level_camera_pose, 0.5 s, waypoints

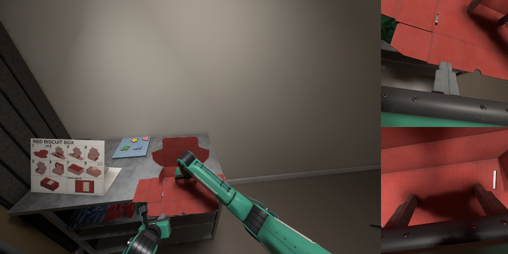R -24 669 475, -2 99 14, 99 0 12, 100. L -123 650 280, 10 67 73, 98 -21 6, 0. Base. Camera 1545, 0 52 85, 100 0 0
R494667369498599514599500512100 L469663320510567573598479506000 B500500500

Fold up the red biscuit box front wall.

R494670369498599514599500512100 L470675321495551586600500505000
